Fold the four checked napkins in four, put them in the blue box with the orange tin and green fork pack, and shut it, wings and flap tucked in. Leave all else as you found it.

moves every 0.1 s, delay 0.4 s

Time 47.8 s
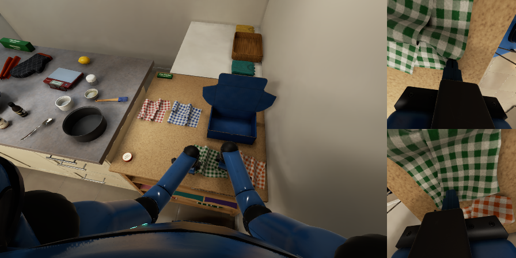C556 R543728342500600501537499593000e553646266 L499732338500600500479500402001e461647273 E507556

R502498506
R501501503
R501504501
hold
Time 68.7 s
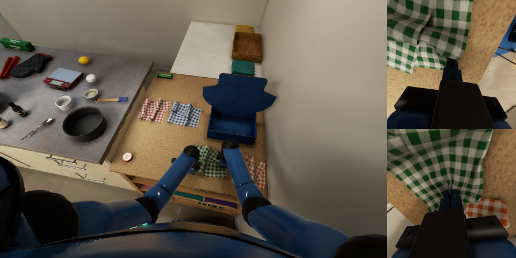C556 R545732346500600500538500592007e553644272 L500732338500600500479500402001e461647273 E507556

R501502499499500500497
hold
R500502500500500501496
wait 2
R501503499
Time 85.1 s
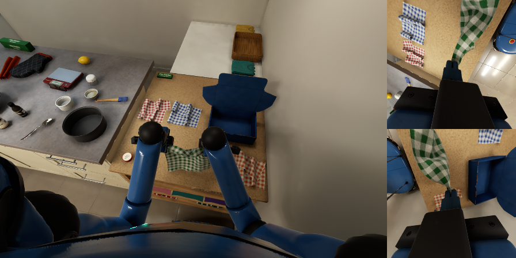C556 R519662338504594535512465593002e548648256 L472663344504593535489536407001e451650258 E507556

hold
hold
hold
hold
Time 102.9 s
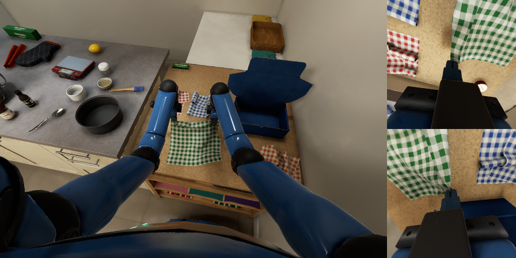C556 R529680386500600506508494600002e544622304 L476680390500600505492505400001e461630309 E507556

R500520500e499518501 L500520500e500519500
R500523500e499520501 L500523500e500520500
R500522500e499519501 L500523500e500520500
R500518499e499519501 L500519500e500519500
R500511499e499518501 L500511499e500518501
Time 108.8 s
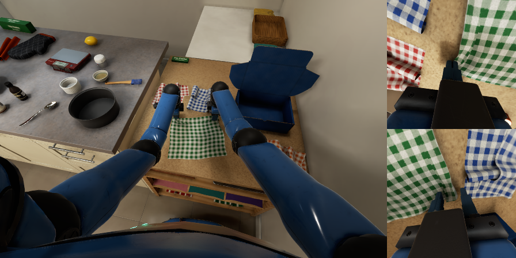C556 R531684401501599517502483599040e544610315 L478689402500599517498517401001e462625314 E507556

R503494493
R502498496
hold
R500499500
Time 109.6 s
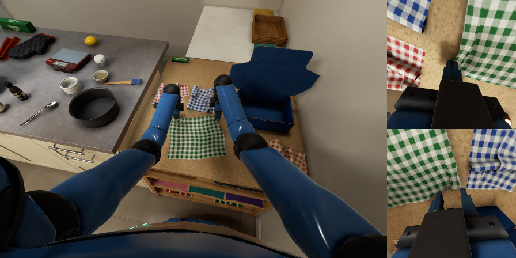C556 R534677397501600509500491600040e546613312 L478689402500599517498517401001e462625314 E507556

hold
hold
hold
hold
hold
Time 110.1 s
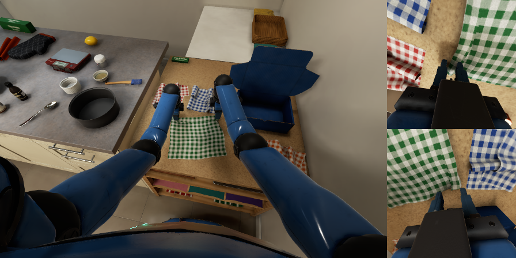C556 R534677397501600509500491600040e546613312 L478689402500599517498517401036e462625314 E507556

R500499498 L500496500
R499499496 L500493501
R499498494 L500489502
R499498492 L500484501
R499498490 L500481497498500500500
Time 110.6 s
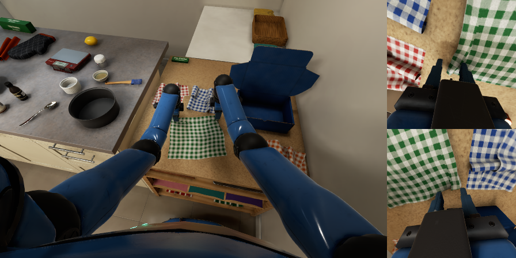C556 R534677396501600509500491600040e546613312 L478689402500599517498517401040e462625314 E507556

R499497490 L499482492495501500500
R499497490 L497483489495501500500
R499498492 L497486488495501500500
R499498494 L497491489496501500500
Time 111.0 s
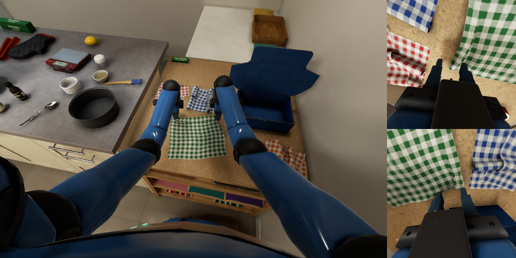C556 R533676393501600509500491600040e546617309 L478682402500599516498516401040e462625314 E507556

R499499496 L498494492498501500500
R500500498499500500500 L499497495
hold
hold
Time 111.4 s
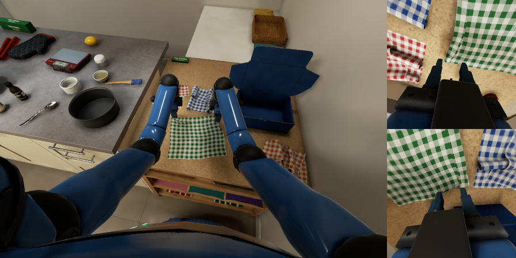C556 R533675390501600510500490600040e546621306 L477676398501600509496509400040e461625314 E507556

hold
R500500495 L499500496499500500500
R500500490 L498500490
R501501484499499500500 L497500482499500500500
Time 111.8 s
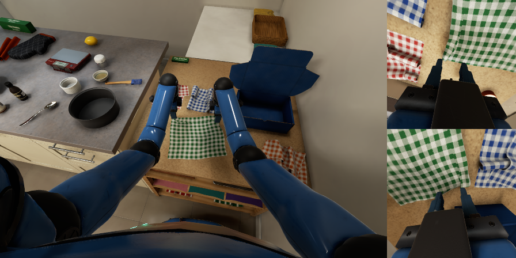C556 R533675389501600509500491600040e546621306 L477676396501600508496508400040e461626313 E507556

R502501478498499500500 L497501474498501500500
R502502474497499500500 L496501469498501500500
R501503471497499500500 L495502466497501500500
R501503469497499500500 L495502465497501500500
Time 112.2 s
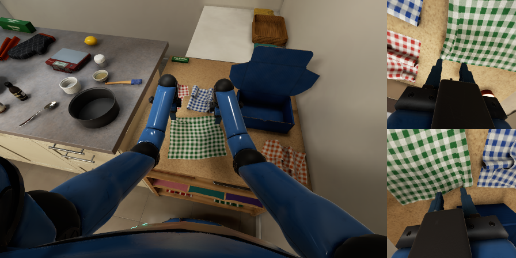C556 R533675385501600508500492600040e546624302 L476676392501600507496507400040e461629310 E507556

R502503469497499500500 L495502465497501501500
R502502472497500500500 L496502468497501501500
R501502476497500500500 L496501473
R501502483 L497501480498500500500
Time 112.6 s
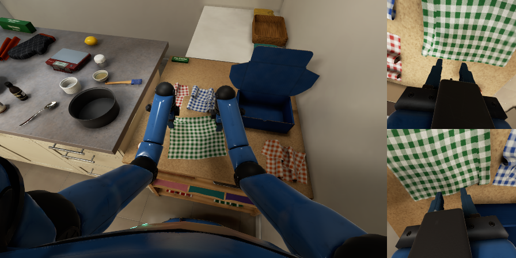C556 R534676373500600504498496600040e547632293 L474676378501600504494504400040e459637299 E507556

R500501489 L498501487
R500500495
L500500499
hold
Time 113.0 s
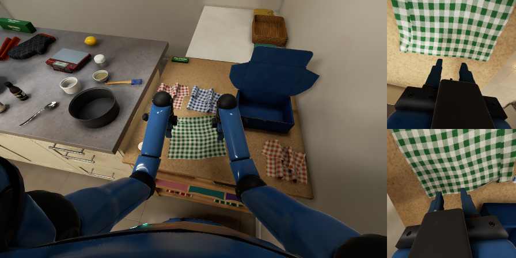C556 R534677362500600501498499600040e548637286 L472677366500600501493501400040e457642290 E507556

R500500500
hold
R500500500 L500500499
Re500496500 Le500497499
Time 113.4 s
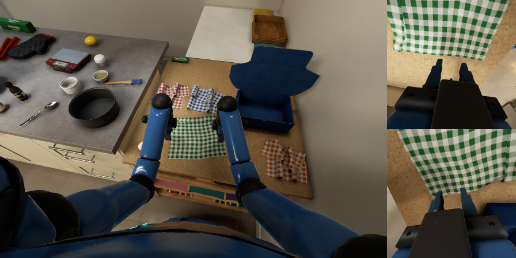C556 R534677361500600500498500600040e548638284 L472677364500600500493500400040e457642289 E507556

R500500500e500494499 L500501500e500494498
Re500492499 Le499492498
R500501499e500490498 Le499490497
Re501488498 Le499488497
Re501487498 Le499487497
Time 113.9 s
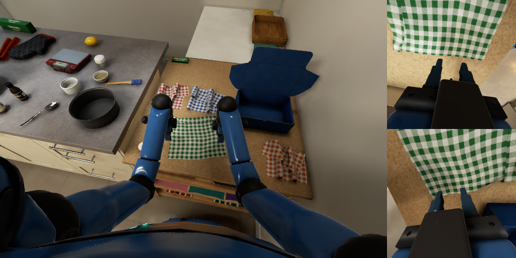C556 R534679361500600501498499600040e548638284 L472679364500600500493500400040e457642289 E507556

Re501485498 Le499485497
Re501483498 Le499483497
Re500481498 Le499482497
Re500481499 Le499481497
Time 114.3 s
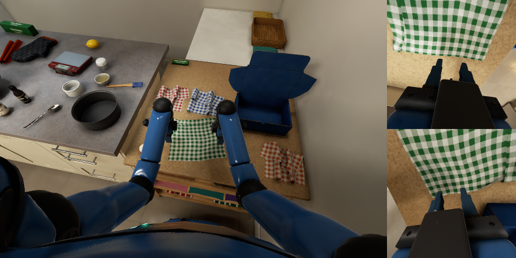C556 R534685361500600500498500600040e549638283 L472684364500600500493500400040e457643288 E507556

Re500480499 Le499481497
Re500480500 Le499480498
Re500479500 Le500480499
Re500479501 Le500480499
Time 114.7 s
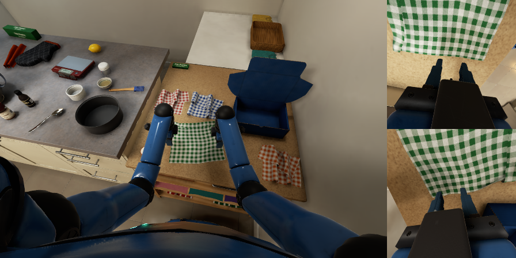C556 R534693361500600500498500600040e549639282 L472693364500600500493500400040e456643286 E507556

Re500479502 Le500480500
Re500479502 Le500480501
Re500478503 Le500479501
Re500479504 L500499500e500480502
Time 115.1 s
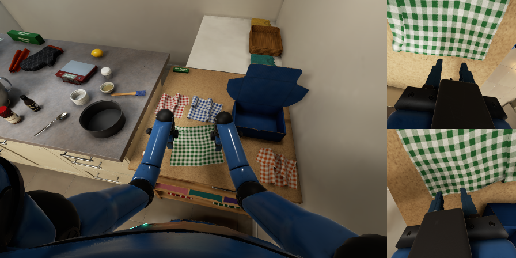C556 R534703361500600500498500600040e549639282 L472702364500600500493500400040e456643286 E507556

R500499500e499481504 Le500482502
Re500484503 Le500485502
Re500486503 L500499500e500487502
Re500489503 Le500490501
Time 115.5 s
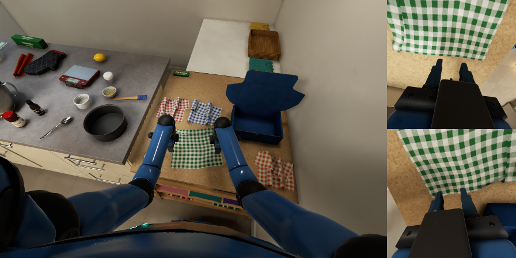C556 R534712361500600500498500600040e549638284 L472711364500600500493500400040e456643286 E507556

hold
Re500494502 Le500494501
hold
hold
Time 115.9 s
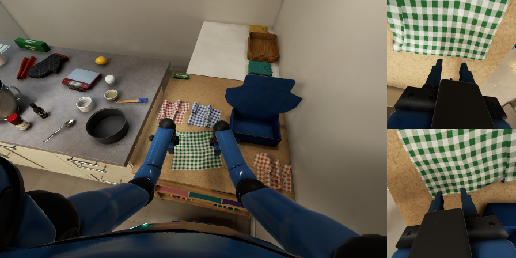C556 R534717361500600500498500600040e548637285 L472717364500600500493500400040e457643287 E507556

R500499499
hold
hold
R501500498500499500500 L501499496
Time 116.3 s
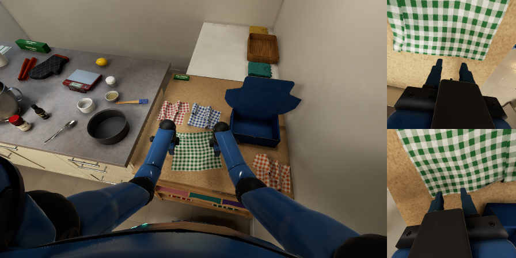C556 R534719361500600500498500600040e548637285 L472719364500600500493500400040e457643288 E507556

R502500495 L501499491500501500500
R503500491499499500500 L502500485
R504500488499498500500 L504500480
R506501485500497500500 L505501476
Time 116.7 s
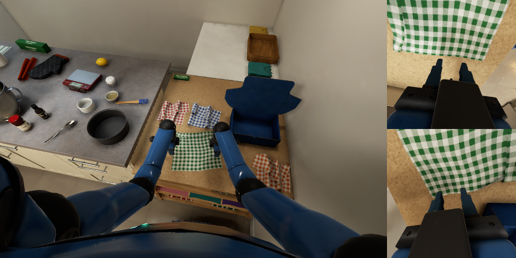C556 R535718361500600500497500600040e548638285 L472718363500600500493500400040e457643287 E507556

R506501483500497500500 L505501474
R506501485500497500500 L504501475
R505501488 L504501478
R504501490500499500500 L503501485
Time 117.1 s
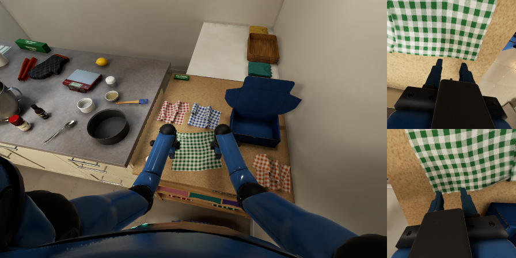C556 R536719356500600500494500600040e550640279 L473719355500600500492500400040e456646278 E507556

R502500494500499500500 L502501491
R501500497 L501501495
R500500500
hold
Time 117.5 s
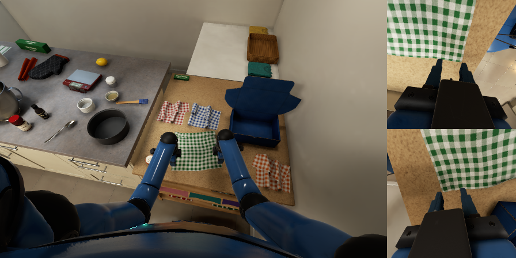C556 R539719350500600500491500600040e551643273 L475719346500600500492500400040e454648270 E507556

hold
R500502500500499500500 L500501500
R500504500 L499504500
R500508500500499501500 L499509500500499500500
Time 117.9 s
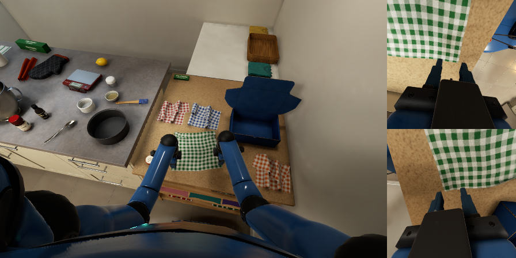C556 R539719349500600500490500600040e551644272 L475719345500600500492500400040e454648269 E507556

R499512500 L498512500500498500500
R499515500500499500500 L499515501500498500500
R500516500500498500500 L499516500
R500515500 L499515500
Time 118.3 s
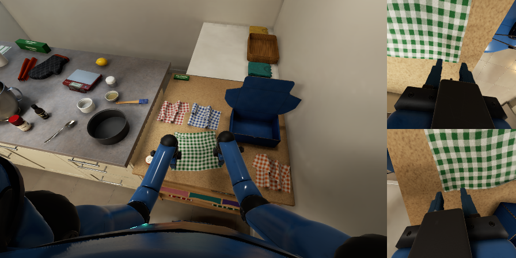C556 R539722350500600500489500599040e551643273 L475722345500600500493500400040e454648269 E507556

R500512500 L500513500
R500509499 L500509500
R500506499 L500506499
hold
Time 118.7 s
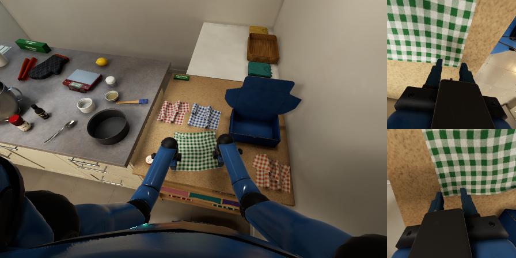C556 R539729349500600500487500599040e551642276 L474729345500600500495500400040e455648271 E507556

hold
hold
R500500500 L500500500
hold
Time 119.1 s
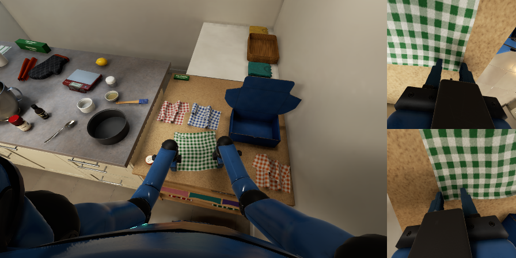C556 R539731349499600500487500599040e551642277 L475732345500600500495500400040e455648272 E507556

R500502500 L500502500
R500503500 L500505500
R500502500 L500506500
R500501500 L500505500
R500501500
R500501501 L500503500
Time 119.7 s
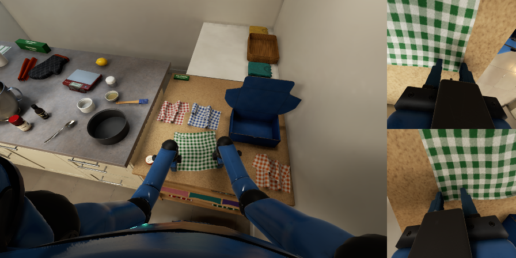C556 R539732349500600500487500599040e551642277 L475733345500600500495500400040e455648272 E507556

R500502501 L500502500
R500503501
R500503501
R500503500500500500493 L500502500500500500493
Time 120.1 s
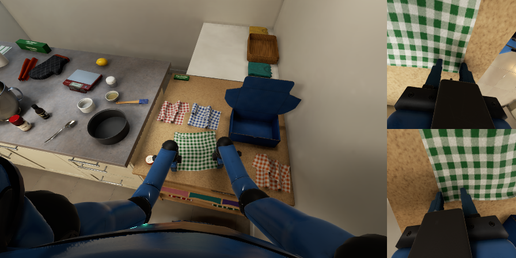C556 R539733350499600500487500599040e551641278 L475733345500600500495500400040e455648273 E507556

hold
hold
R500503500500500500504 L500503500
hold
